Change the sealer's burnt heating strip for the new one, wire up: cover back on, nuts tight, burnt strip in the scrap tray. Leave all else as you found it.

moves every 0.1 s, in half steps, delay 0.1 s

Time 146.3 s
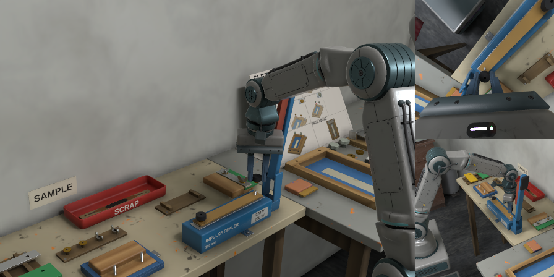C524 R535659547500600500400500502023e577565478

R499534501
R500524500
R500518500
R500516500e503506511
R500510500
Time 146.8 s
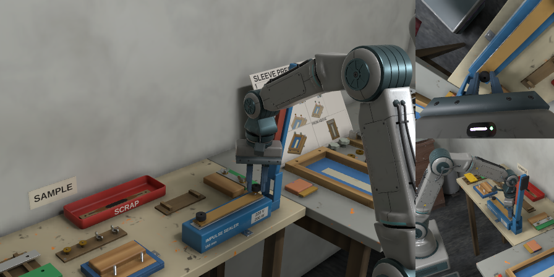C524 R535666547500600500400500501023e576566480

hold
hold
R499500501500544500500
R499500501500588500500
R499498501501606501500
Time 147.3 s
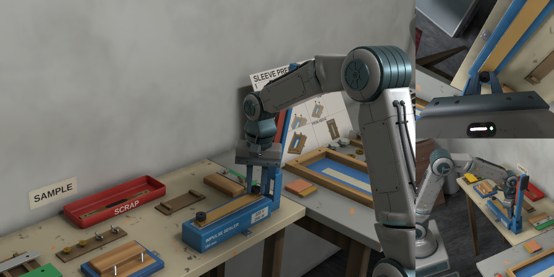C524 R535667547501600500403501523022e576567481

R499498501501608501500
R499496501500606503500
R499496501500606503500
R499494501501608501500
R499494501501600501500
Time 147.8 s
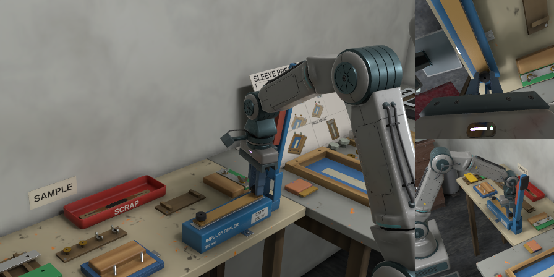C524 R535667547500600499467501594022e571567478

R499494501501562501500
R499494501501522501500
R499494501501504501500
hold
R499494501501498501511
